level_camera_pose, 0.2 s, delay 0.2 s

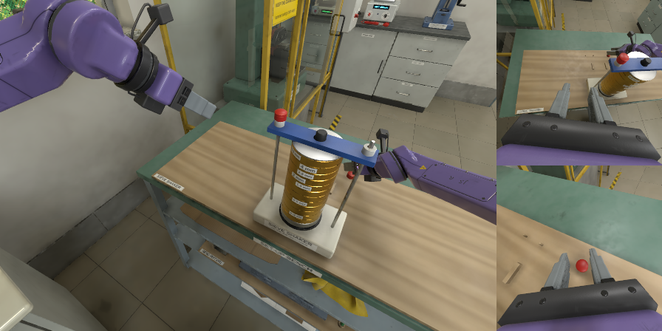R 354 524 543, -6 71 70, 100 0 9, 39. L -93 221 398, 50 71 50, 71 0 -71, 36. Base. Camera 1434, 0 69 72, 100 0 0
R589631386494571570600500509039 L477555350550571550571500429036 B500500500

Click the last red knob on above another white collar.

R589634386494571570600500509039
